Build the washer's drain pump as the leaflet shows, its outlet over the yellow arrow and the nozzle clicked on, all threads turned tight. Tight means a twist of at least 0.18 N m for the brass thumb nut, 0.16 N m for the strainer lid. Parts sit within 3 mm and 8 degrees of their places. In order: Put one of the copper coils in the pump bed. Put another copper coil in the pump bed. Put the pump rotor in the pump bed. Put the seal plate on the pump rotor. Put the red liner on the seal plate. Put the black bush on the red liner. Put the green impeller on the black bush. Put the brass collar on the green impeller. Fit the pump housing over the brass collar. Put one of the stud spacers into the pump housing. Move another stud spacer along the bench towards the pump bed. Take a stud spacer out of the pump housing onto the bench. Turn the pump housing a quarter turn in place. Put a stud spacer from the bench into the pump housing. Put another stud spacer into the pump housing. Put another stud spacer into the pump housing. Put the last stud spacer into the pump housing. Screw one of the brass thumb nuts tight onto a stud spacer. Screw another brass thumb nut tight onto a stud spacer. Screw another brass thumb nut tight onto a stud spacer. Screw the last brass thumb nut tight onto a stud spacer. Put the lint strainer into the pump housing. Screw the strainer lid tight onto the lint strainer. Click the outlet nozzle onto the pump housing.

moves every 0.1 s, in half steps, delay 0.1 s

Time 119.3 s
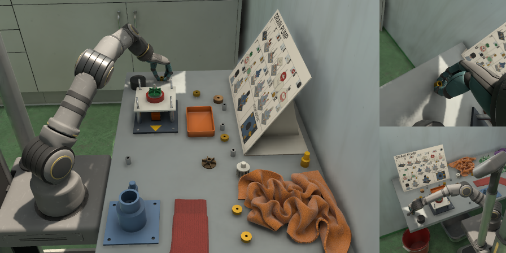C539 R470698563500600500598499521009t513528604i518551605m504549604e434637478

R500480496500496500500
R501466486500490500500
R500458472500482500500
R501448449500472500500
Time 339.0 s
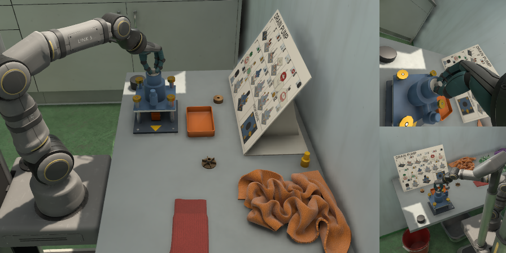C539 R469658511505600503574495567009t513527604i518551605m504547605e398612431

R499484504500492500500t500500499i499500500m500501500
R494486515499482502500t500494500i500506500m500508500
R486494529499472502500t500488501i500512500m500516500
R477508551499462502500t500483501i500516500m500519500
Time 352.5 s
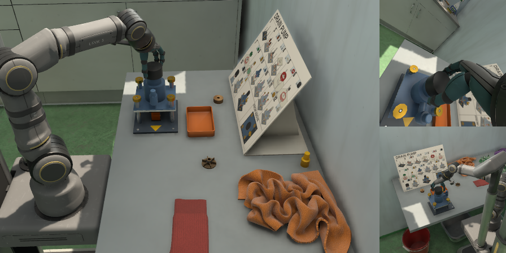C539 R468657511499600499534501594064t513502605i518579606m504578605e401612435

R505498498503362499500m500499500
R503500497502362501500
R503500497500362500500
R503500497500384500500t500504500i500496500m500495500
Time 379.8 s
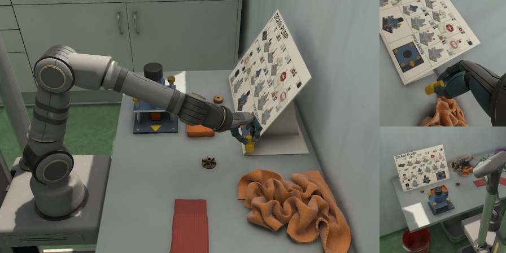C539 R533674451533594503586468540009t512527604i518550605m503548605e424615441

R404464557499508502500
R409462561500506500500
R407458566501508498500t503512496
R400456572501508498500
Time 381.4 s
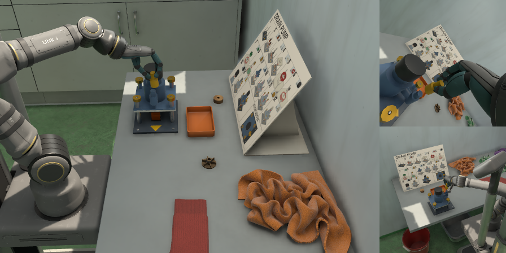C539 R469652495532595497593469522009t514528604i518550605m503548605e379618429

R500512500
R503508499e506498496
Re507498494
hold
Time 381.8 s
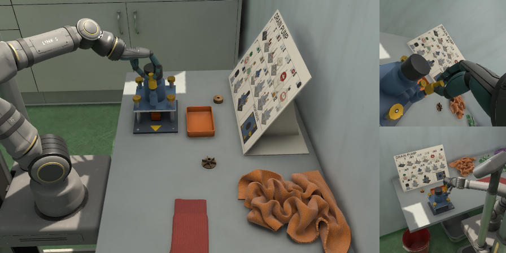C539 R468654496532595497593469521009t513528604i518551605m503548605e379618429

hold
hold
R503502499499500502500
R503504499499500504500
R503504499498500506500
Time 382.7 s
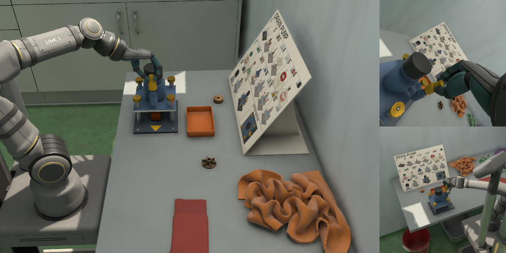C539 R468655496528596495594473522009t513528604i518551605m503548605e382617429

R503510499
R503512499
R503512499
R503514499
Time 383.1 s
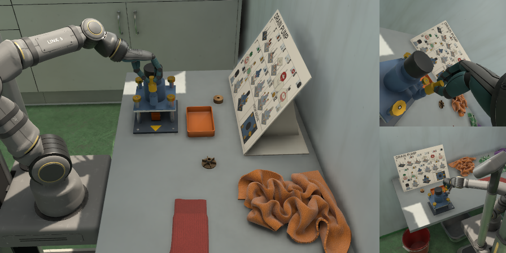C539 R468656496527596494594475522009t513528604i518551605m503548605e382616429

R503518499
R501518498
R501516498
hold
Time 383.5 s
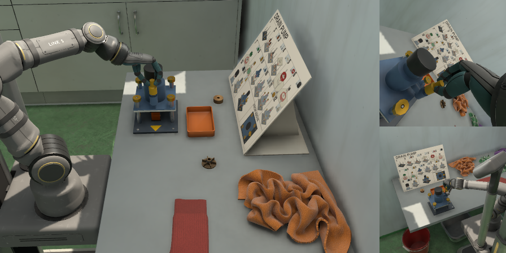C539 R469659496527596494594475522009t513528604i518551605m503548605e382616429

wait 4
R503502499
hold
hold
hold
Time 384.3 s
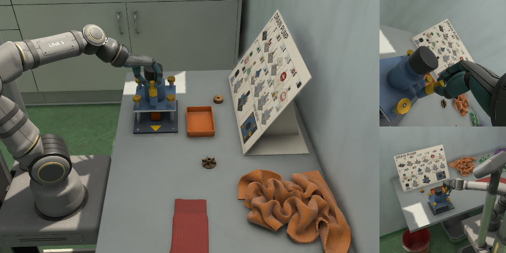C539 R469660496527596494594475522009t513528604i518551605m503548605e382616429

R503506499t502518493i499486494m501495498
R503512499t502523490i499482492m501493497
R503516499t503523490
R505520498t503523490i497482492
R505524498t505522491i495483492m500493497
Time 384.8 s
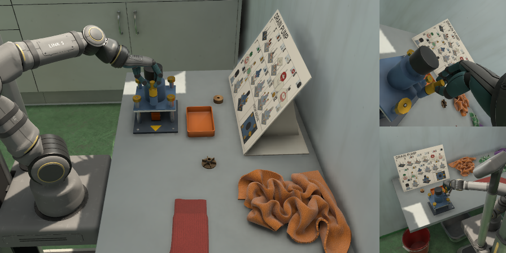C539 R468661496527596494594474522006t511530603i522549605m504548605e382616430

R507528498m500492496
R506530496t506522491i498484494
R508534497
hold
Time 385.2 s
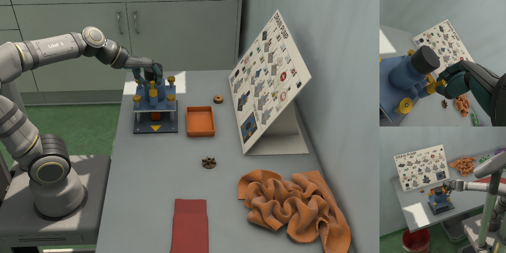C539 R468662496528596495594474522006t510530603i520549605m503549605e382616430

hold
R510524497
R510514497
R507508498
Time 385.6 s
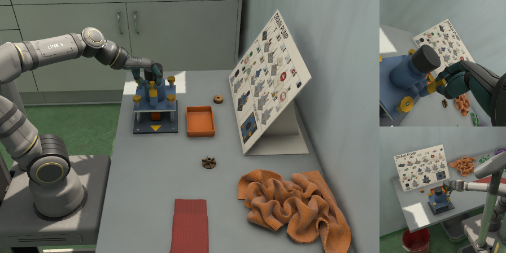C539 R468662496528596495594474522005t510532602i522549605m503550605e382616430

R507502498
R505500498
hold
hold
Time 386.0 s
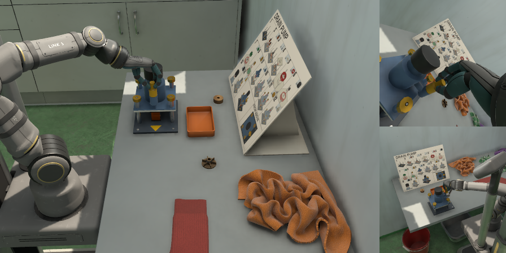C539 R468661496527596494594475522005t510531603i522548605m503549605e382617430

hold
hold
R504502500
R504500500
R504498500
R503496499
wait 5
R503498499t502511496i497492497m500495498
R503500499t500500499i500499500m500499500
Rt500499500i500501500m500501500
R503498499t500499500i500501500m500502500
R501486498t500499500i500502499m500502499
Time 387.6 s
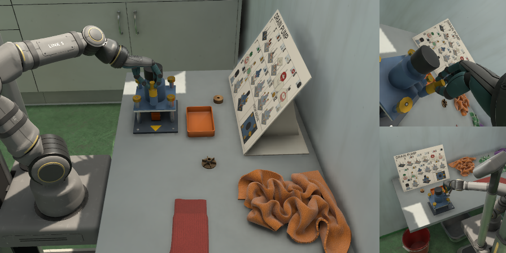C539 R468661496527596494594475522008t510529603i522550606m503550606e382617429

R501474498t500498500i500503500m500503500
R501476498t502491501i500510500m501509500e511496487
R501486498t502490501i498510500e523492481
Rt502493501i497506500e531490476
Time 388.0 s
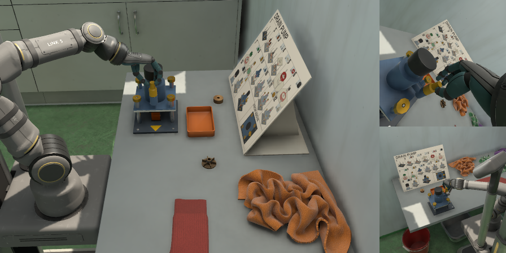C539 R468658496527596494594475522016t510526603i522554606m503555606e382616429

Rt501499501i497500500m500499500e531492476
R501490498t501496501i498503500m500504500
R499472497t501494500i499506500m500506500
R496450494
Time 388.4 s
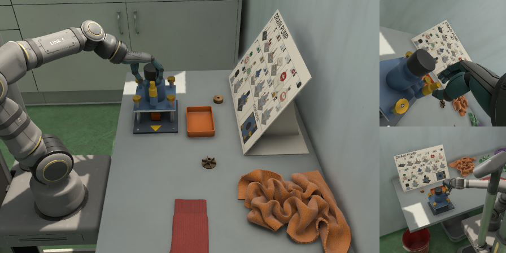C539 R468657496527596494594475522029t512519605i519560606m503560606e387615425

R494430489i499503500
R487426467
R477432439e473520455
R470446417
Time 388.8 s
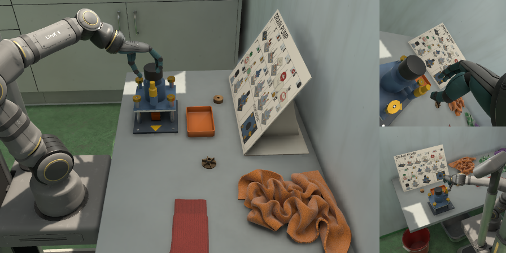C539 R467648494527596494594475522039t513513604i518566606m503566606e386616423

R469462410
R476476419e476532437
R482484437e489526446
R488490459e498516462
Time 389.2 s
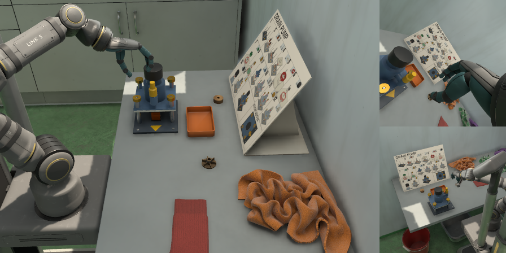C539 R461640480527596495594474522040t513513604i518566606m503566606e380621413

R495494479
hold
hold
hold
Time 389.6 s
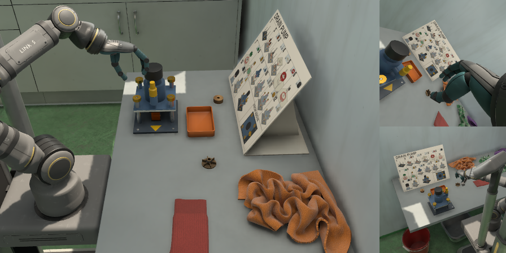C539 R460639475527596495594475522040t513513604i518566606m503566606e380623408

hold
hold
hold
hold
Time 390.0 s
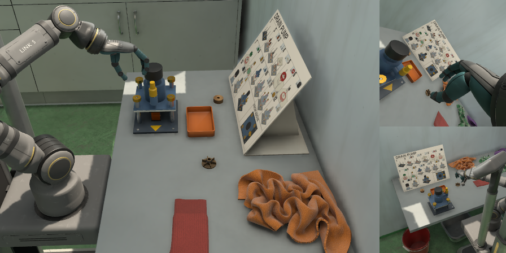C539 R460639475527596494594475522040t513513604i518566606m503566606e380623408

hold
hold
hold
hold
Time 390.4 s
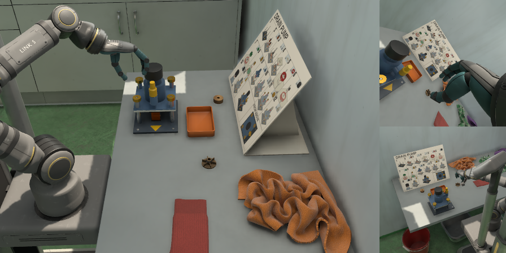C539 R460639475527596494594475522040t513513604i518566606m503566606e380623408

done
